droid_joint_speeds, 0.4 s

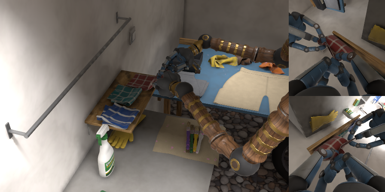R joints 90 36 -84 92 97 -58 -65, 706 -363 1185, 61 71 -37, 29 23 93, 0, tips 0 -4 174, -26 0 109, 0 15 179, 16 0 140. L joints 1 16 -43 94 20 -37 -5, 705 -265 1188, 60 -71 -37, -30 23 -93, 0, tips 0 7 177, -27 0 110, 1 -12 178, 15 0 140. Torso joints 670. Base. Camera 279 1205 2206, 27 -76 -59, -95 -32 -1

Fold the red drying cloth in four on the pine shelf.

[-0.11, 0.12, 0.01, 0.04, -0.13, 0.06, 0.41, 1.00, 0.000, 0.000, 0.000, 0.000, 0.000, 0.000, 0.000, 0.000, 0.000, 0.000, 0.000, 0.000, -0.12, 0.13, 0.09, -0.03, -0.09, -0.23, 0.33, 1.00, 0.000, 0.000, 0.000, 0.000, 0.000, 0.000, 0.000, 0.000, 0.000, 0.000, 0.000, 0.000, 0.000, 0.000, 0.000, 0.000]
